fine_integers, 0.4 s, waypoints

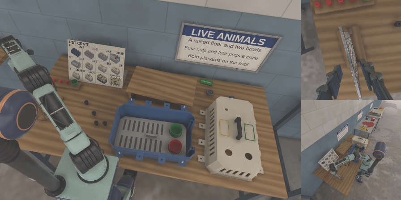R 424 482 271, 0 0 -100, 11 -99 0, 43. Base. Camera -224 -267 1192, 58 5 -81, 16 -98 5
42374,48204,27062,-31349,-1690,-77,4288,0,0,0

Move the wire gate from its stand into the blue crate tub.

42386,48208,25385,-31334,-1690,-82,4288,0,-7,0
